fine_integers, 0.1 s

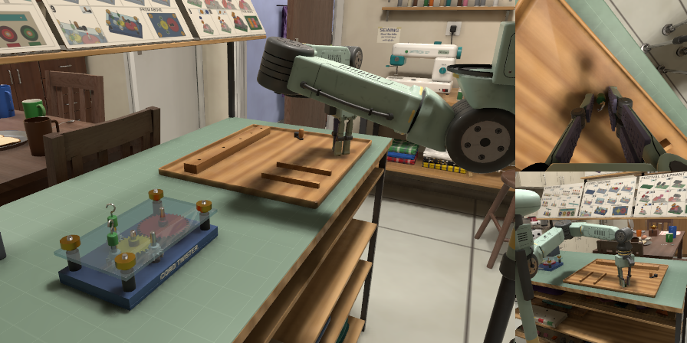R 560 -340 31, 0 0 -100, -72 70 0, 24. Base. Camera 249 752 384, 43 -83 -36, -88 -47 0
55950,-34017,3143,12199,-28933,5,2378,0,0,0

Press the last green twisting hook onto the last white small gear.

55963,-34025,2655,12210,-28932,31,2380,0,2,0
